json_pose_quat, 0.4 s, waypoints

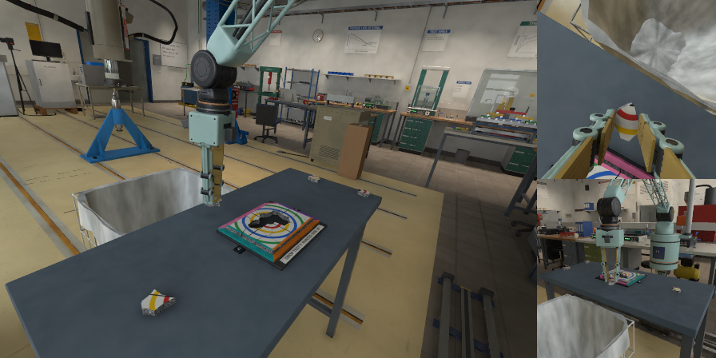R 943 125 927, 1 0 -100, 41 -91 0, 37. Camera 423 563 1258, 54 -75 -37, -78 -62 9
{"arm": {"position": [0.943, 0.125, 0.927], "rotation": [0.001, 0.978, 0.209, 0.005], "gripper": 0.037}}

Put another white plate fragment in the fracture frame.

{"arm": {"position": [0.900, 0.115, 0.927], "rotation": [0.000, 0.993, -0.120, -0.002], "gripper": 0.000}}
